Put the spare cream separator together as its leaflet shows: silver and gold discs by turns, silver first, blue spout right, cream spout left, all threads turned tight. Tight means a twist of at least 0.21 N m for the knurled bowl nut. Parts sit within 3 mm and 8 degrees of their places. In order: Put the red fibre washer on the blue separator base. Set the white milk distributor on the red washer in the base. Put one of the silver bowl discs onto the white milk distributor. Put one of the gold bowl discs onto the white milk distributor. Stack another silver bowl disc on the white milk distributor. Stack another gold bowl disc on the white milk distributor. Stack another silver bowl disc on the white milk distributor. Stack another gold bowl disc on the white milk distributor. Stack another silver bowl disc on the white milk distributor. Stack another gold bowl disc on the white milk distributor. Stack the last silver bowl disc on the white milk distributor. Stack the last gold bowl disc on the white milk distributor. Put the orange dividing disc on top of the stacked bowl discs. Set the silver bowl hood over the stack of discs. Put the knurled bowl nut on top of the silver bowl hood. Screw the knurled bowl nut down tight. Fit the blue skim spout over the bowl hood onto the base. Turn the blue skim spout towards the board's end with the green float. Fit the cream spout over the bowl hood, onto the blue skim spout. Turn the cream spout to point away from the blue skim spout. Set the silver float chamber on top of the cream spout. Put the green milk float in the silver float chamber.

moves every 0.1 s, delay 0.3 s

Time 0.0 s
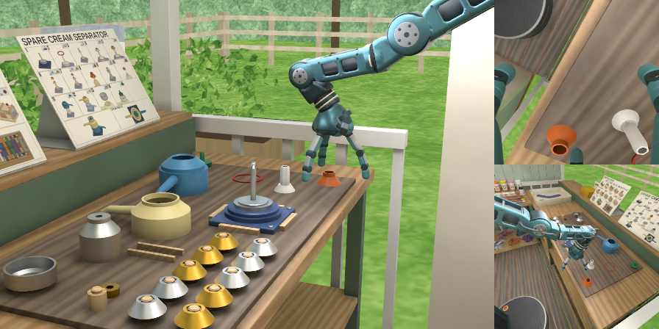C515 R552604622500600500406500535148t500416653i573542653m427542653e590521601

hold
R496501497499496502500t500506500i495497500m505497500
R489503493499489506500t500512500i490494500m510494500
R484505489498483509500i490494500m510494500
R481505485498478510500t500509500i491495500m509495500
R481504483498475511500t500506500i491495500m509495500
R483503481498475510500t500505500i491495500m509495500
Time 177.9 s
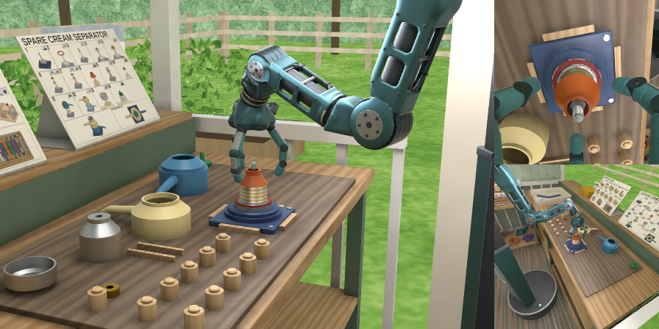C515 R504592582501600500547499412093t500445653i548527653m453527653e561555527

R473476482501492501500
R462482475502488501500
R456491471502486501500
R454499469501487502500
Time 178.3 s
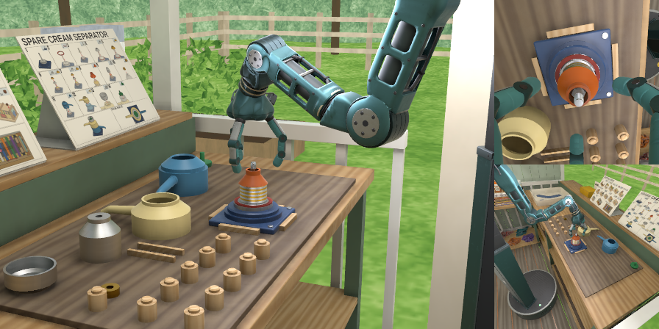C515 R502586580501600500550499413093t500445653i548527653m453527653e558554528

R454503469501487502500
R455506469501488502500
R455508470501488502500
R455509470501489503500
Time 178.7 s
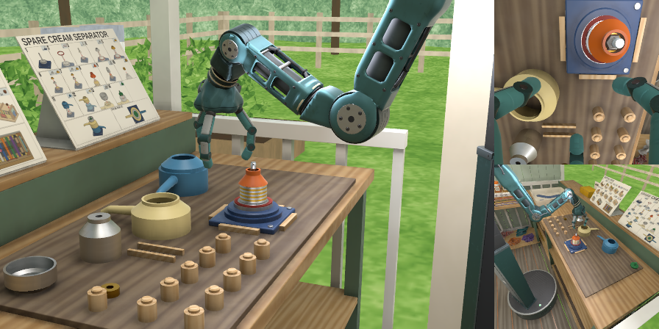C515 R485581568499600503565503424093t500445653i548527653m453527653e550552527

R456510470501490503500
R456512470501490503500
R456513471501490503500
R456513471501491503500
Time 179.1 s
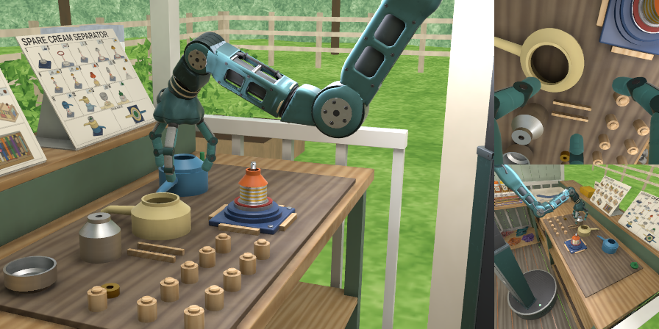C515 R465584554496600504577506437093t500445653i548527653m453527653e541549523

R457513471501492503500
R461513474501493502500
R469511479500495502500
R480507487500497502500
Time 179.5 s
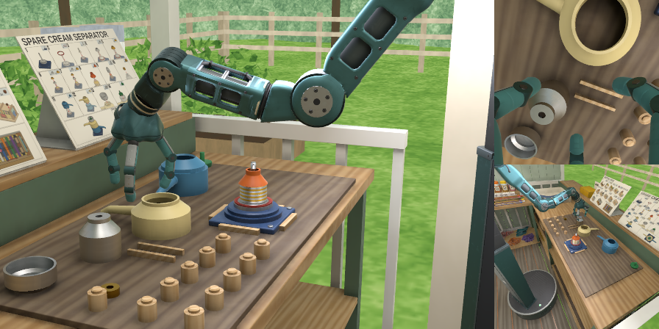C515 R449589543493600505585509447093t500445653i548527653m453527653e530543519

R491503495
hold
hold
hold
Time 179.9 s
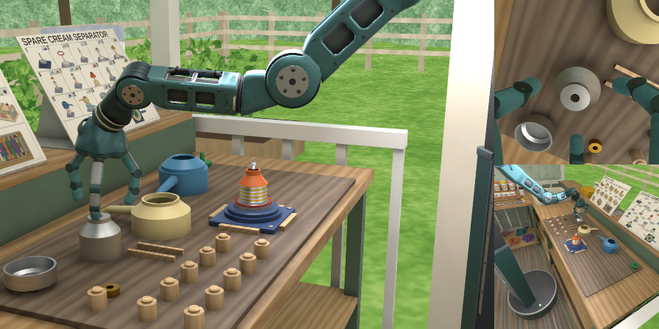C515 R433594531490599505589511456093t500445653i548527653m452527653e520534516

hold
R500513500
R500526500
R500530500
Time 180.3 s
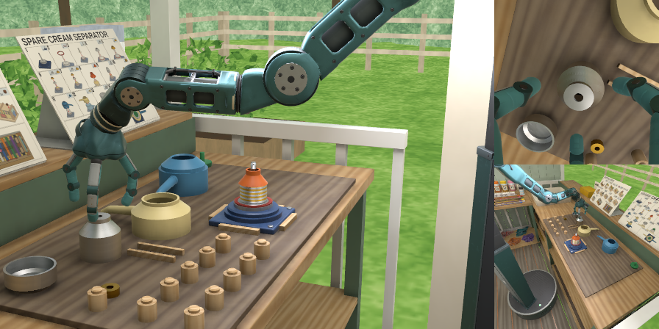C515 R432594531489599505589512456093t500445653i548527653m452527653e520534516

R500527500
R500521500
R500514500
R500506500
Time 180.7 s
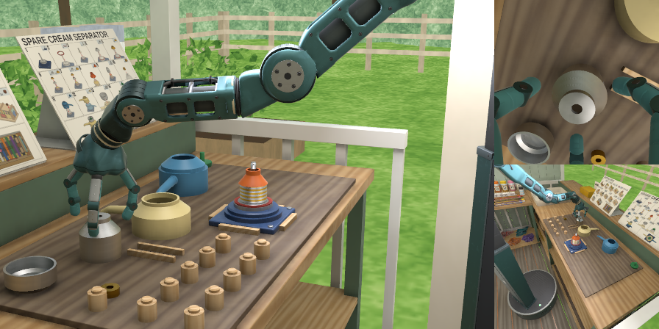C515 R432603531490599505589512456093t500445653i548527653m452527653e518532516

hold
hold
Rt500503500i498499500m502499500
Rt500505500i496498500m504498500
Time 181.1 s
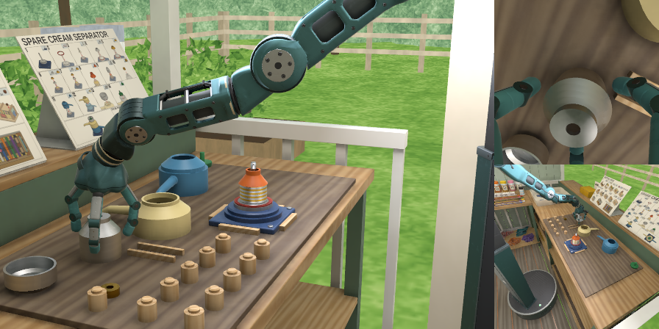C515 R432610531489599505589512456093t500445653i548527653m452527653e515528516

hold
Rt500505500i496498500m504498500
Rt500505500i496498500m504498500
Rt500505500i496498500m504498500
Rt500505500i496497500m504497500
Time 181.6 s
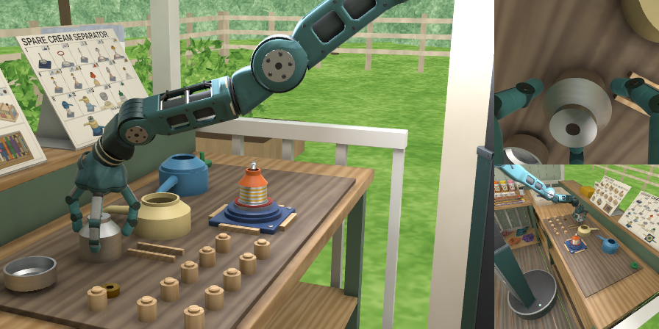C515 R432610531489599505589512456086t500449653i545526653m455526653e515529516

Rt500505500i495497500m505497500
Rt500501500
Ri500500499m505497500
Rt500505499i494497499m505497499
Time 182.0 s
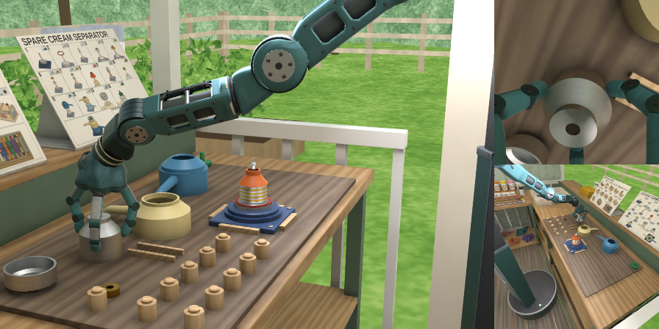C515 R432610531489599505589512456078t500454653i541524653m459524653e515529516

Rt500510498i489493497m510494497
R500498500t500514497i484490496m514492496
R500487500
R502476502
R513472508500502500500
R525472516500504500500
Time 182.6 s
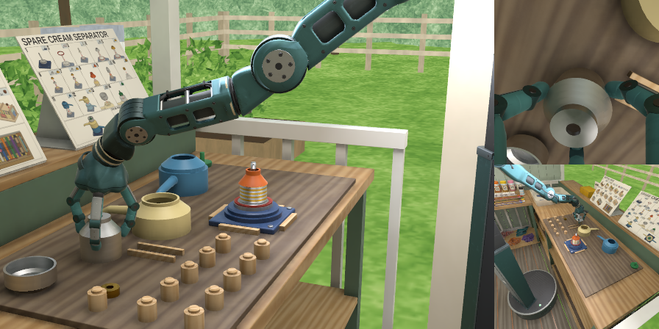C515 R432610531490599505589512456071t500456652i539523652m463522652e515529516

R534474522500506500500
R538475526500507500500
R540478527500507500500
R540479527500508500500
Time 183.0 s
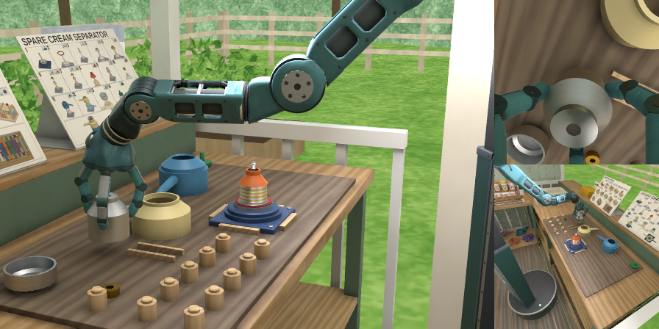C515 R438599535490599506588512454071t500457652i539523652m463522652e525538517

R540480527500509500500
R540481527500509500500
R540482527500509499500
R541482528500510499500
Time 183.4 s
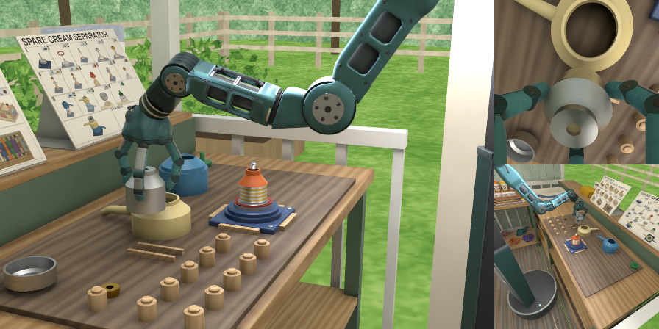C515 R454589546490599507582512444071t500457652i539523652m463522652e538547520

R541483529500511499500
R541484529500511500500
R541484528501512500500i485490497
R541485528501512499500i485490497
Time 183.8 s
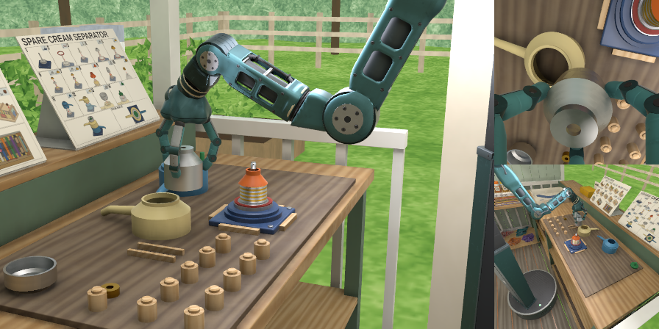C515 R469583556491599507575512435071t500457652i539523652m463522652e548552523

R542488528500513499500i485490497
R540490527500513499500i486490497
R534496523500511499500i486490496
R525502517500508500500i486490496
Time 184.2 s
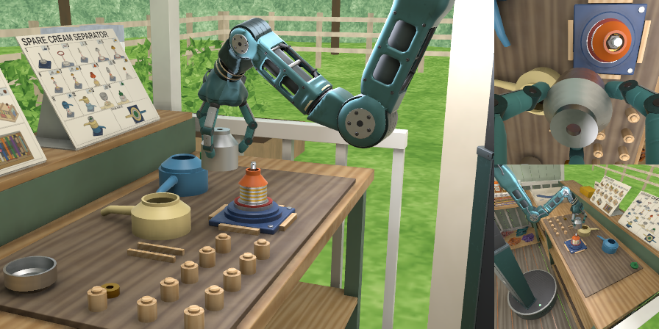C515 R489575571492599509562512422071t500457652i539522652m463522652e555554525

R513504509501505500500i486490496
R504501502i486490497
Ri486490497
Ri486490497
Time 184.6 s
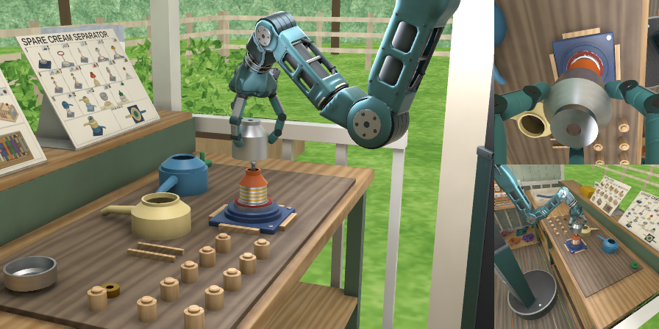C515 R504574581494599510548511413071t500457652i539522652m463522652e560555527

R500501500i486489496
R500513501500500499500i486489496
R499528501499500499500i486489496
R499538500i486489497
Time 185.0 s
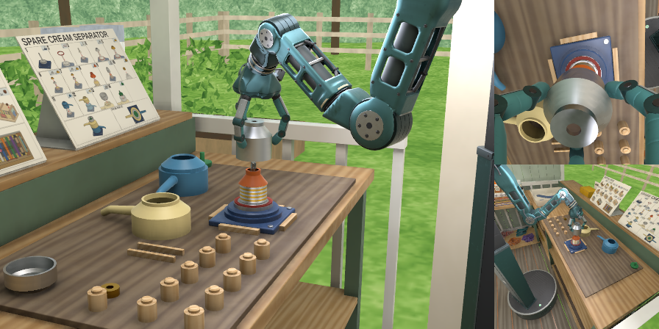C515 R505574581494599511547512412071t500457652i539522652m463522652e561555527

R500541499i486489497
R500534499i486489497
R500523500i486489496
R500516500i486489496
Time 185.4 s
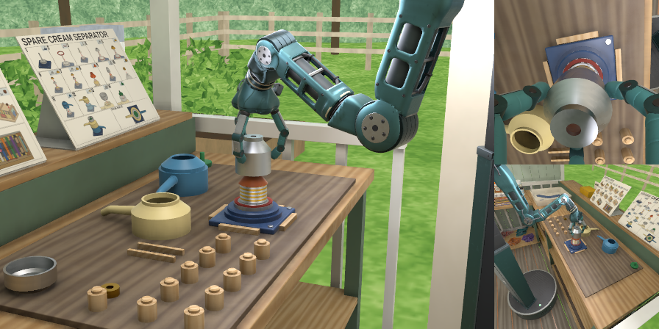C515 R505584582495599510547511412071t500457652i539522652m463522652e564556524

R501513500i486489496
R501508499i486489496
R500502500i486489496
Ri486489497
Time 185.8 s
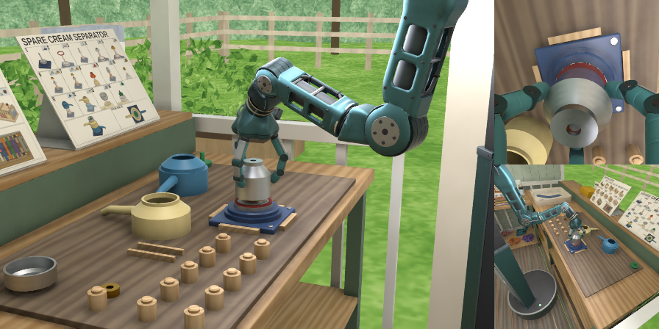C515 R505596582495599510547511412071t500457652i539522652m463522652e567557522

Ri487489497
R500500500t500510498i489491497m511494497
Rt500504499i496497499m504498499
Rt500499500i501500500m499500500
Rt500499500m499501500
Rt500498500i501501500m498501500
Rt500498500i502501500m498501500
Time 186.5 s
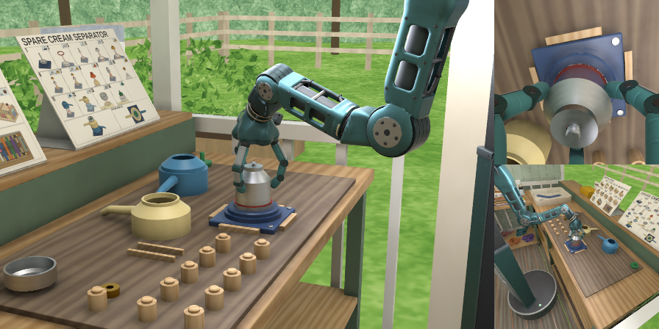C515 R505598582495599510547511412073t500456652i540523652m462522652e567557522

Rt500495500i504503500m495503500
Rt500493500i506503500m494503500
Rt500495500i504502500
hold
R500499500
R500489500
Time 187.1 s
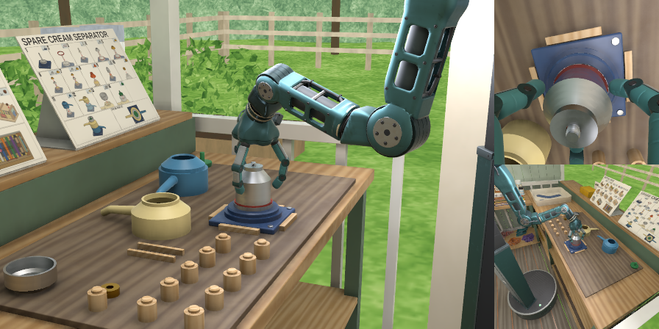C515 R505599582495599510547511412085t500449652i545526652m456525653e567557522

R499477499500499500500
R494467492500497500500
R488464483500493499500
R480471472499489499500
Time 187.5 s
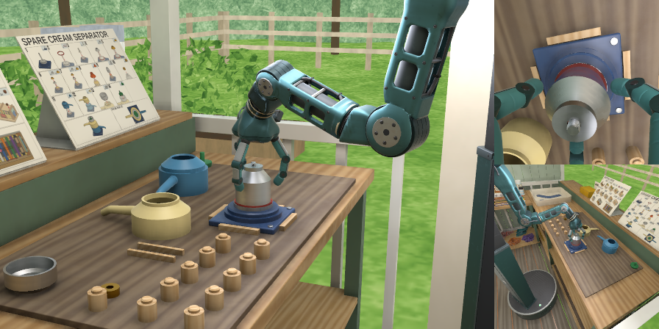C515 R505595582495599510547511412088t500448652i545526652m455526652e567557522

R474482463498486499500
R471493458498484499500
R471500457498483499500
R471505457498483499500
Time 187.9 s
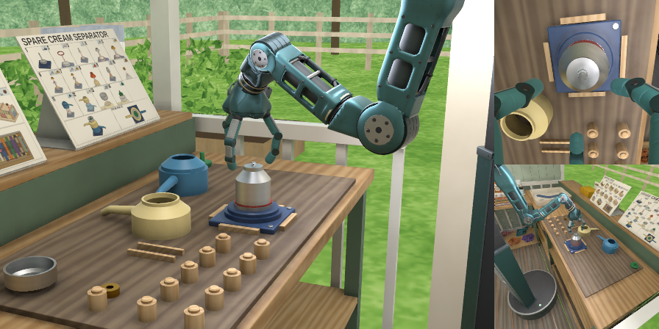C515 R499582572494599509558510419088t500448652i545526652m455526652e563556523

R471508458498484499500
R471510458499484500500
R471512459499484500500
R471513459498485499500
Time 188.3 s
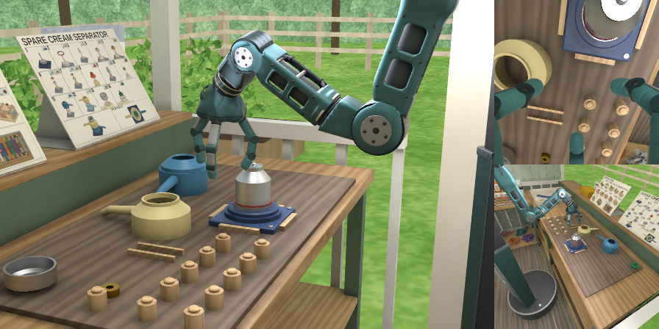C515 R486583553495600505576507436088t500448652i545526652m455526652e559556520

R471514459498486499500
R472515459499486499500
R472516459499487499500
R472516459499487499500
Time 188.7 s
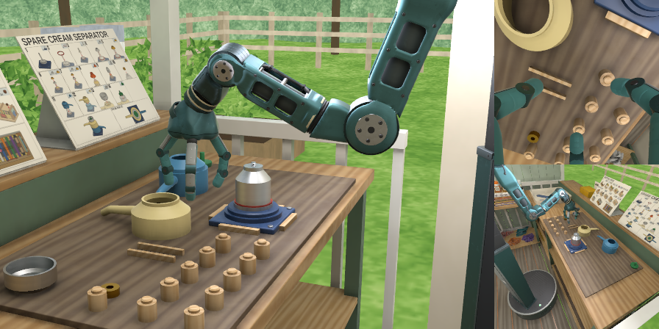C515 R474588535496600503589505455088t500448652i545526652m455526652e554555517

R472517460499488499500
R472518460499488500500
R472518460499489500500
R473519461499490499500
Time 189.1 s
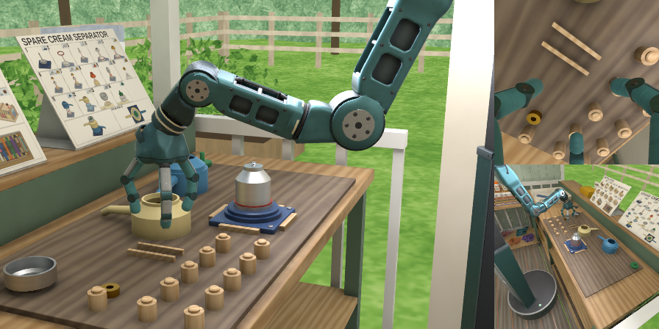C515 R463595517498600501596502473088t500448652i545526652m455526652e546552513

R474518462499490499500
R478516468499492500500
R483512476500494500500
R490507487
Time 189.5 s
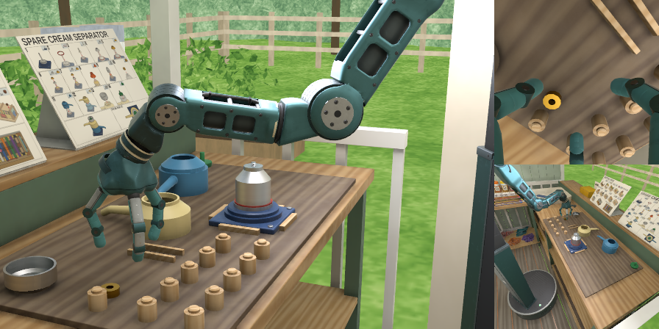C515 R451603499500600500599500489088t500448652i545526652m455526652e536546507

hold
R500500500499500501500
hold
hold
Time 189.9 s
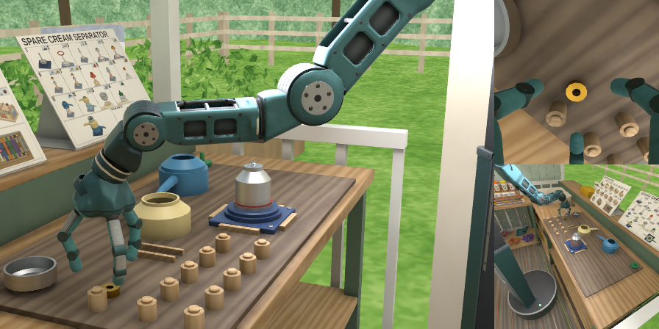C515 R445608490501600501600499497088t500448652i545526652m455526652e527539502

R500509500t500502500i498499500m502499500
R500517500t500508500i493496500m507496500
R500518500t500512500i490494500m510494500
R500515500t500512500i490494500m510494500
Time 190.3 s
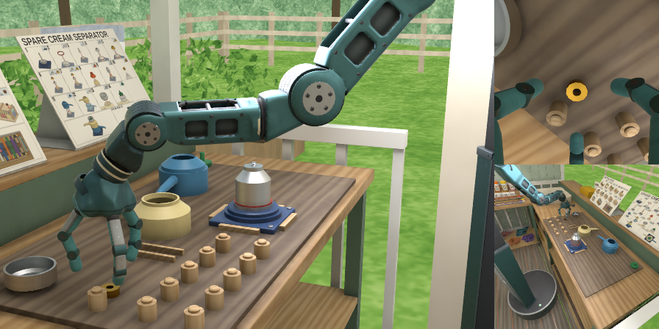C515 R445608490500600500600500497088t500448652i545526652m455526652e527539502

R501512501t500512500i490494500m510494500
R501509500t500510500i490494500m510494500
R500505500t500504499i495497499m505497499
Rt500501500i499499500m501499500
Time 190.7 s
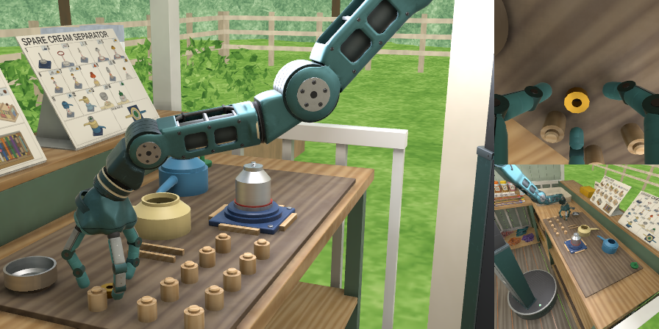C515 R445615490500600500600500497065t500460653i536521653m464521653e525538502

Rt500501500i499499500m501499500
Rt500506499i494496498m506496498
Rt500502500i498499500m502499500
Rt500502500i497498500m503498500
Ri501500501m500500501
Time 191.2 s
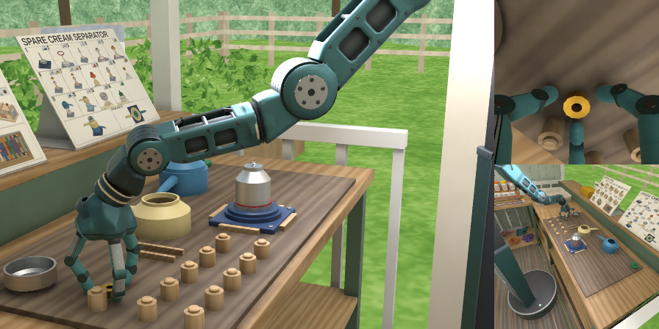C515 R445617490500600500600500497051t500467652i530517652m471517652e524537502

Rt500504501i497498501m503498501
Ri497498500m503498500
Rt500504500i496498500m504498500
Rt500506500i496497500m504497500
Rt500506500i496498500m504498500
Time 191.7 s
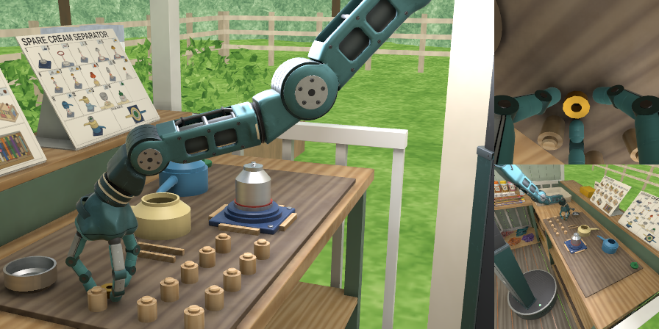C515 R445617490500600500600500497043t500470652i526515652m474515652e524537502

Rt500505500i496498500m504498500
Rt500500499i496498500m504497500
Ri499500500m502499500
Rt500505498i496498498m504498498
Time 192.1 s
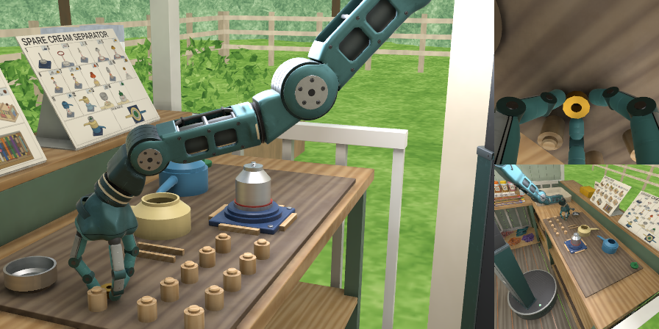C515 R445617490500600500600500497031t500477653i522512652m479512652e524537502

Rt500507498i494497497m506497497
R500498500t500506499i495497498m505497498
R501487501t500504499
R503474505m505497498
R510465516500503500500
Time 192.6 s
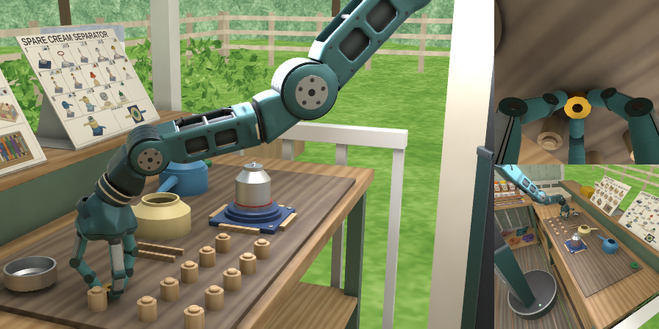C515 R445617490500600500600500497027t500479652i520512652m481511652e524537502

R519464527500506499500t500505498
R525467536500507499500i494497497
R527472540500508500500
R529477542500510500500
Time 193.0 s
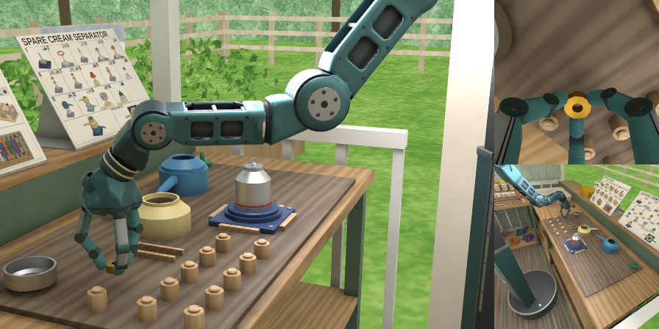C515 R447608493500600500600500495028t500479652i520512652m481511653e530542504

R530480544500511499500
R530482545501511499500i495498498m506497497
R530483545501512499500
R531485545500513499500
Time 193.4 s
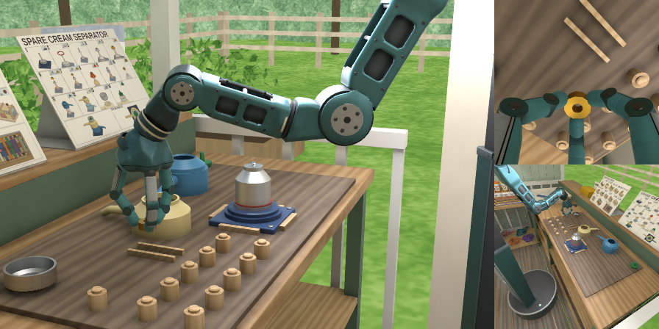C515 R460594512499600499598501481027t500479652i520511652m481511653e541549510

R531486545500513499500
R531488546501513499500i494498498m505498498
R530489546501514500500i494498498m505498498
R530489545500515500500i494498498m505498498
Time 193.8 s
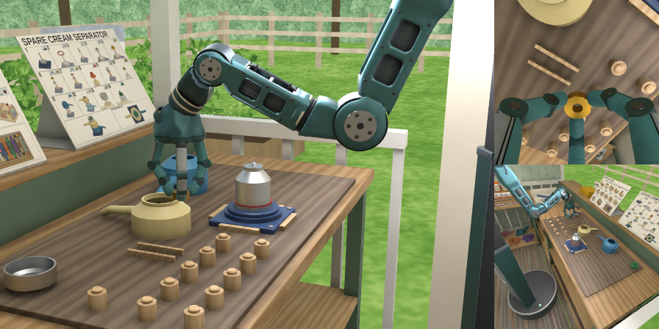C515 R473587532500600499593500463027t500479652i520511652m481511652e549553516

R531490545500515499500i494498498m506498498
R531492546501515499500i494498498m506498498
R531493546501516499500i494499498m506498498
R531495545500516500500i494499498m506498498
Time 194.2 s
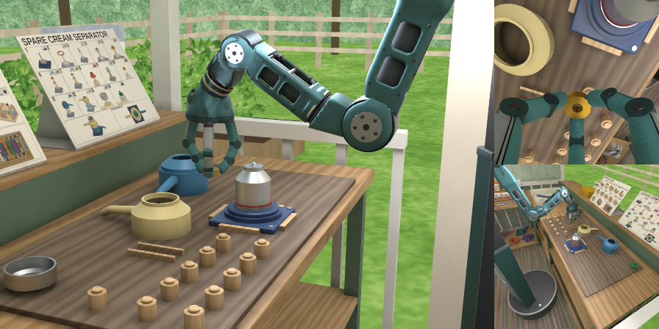C515 R485582552499600499583500444027t500479652i520511652m481511652e555554521

R530497544500515500500i494499498m506498498
R525503536501512499500i494499498m506498498
R518507526501509499500i494499498m506498498
R510506513i494499498m506498498
